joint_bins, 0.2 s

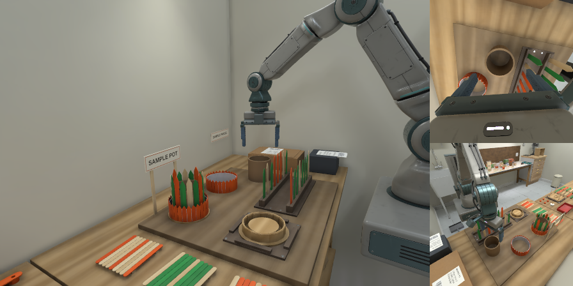R joints -7 24 -11 104 5 54 61, 544 -11 159, -1 0 -100, -92 -39 1, 110. Torso joints 480. Camera 110 801 363, 61 -76 -21, -78 -62 -4

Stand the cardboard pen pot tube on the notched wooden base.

130 134 128 130 131 118 126 255 128
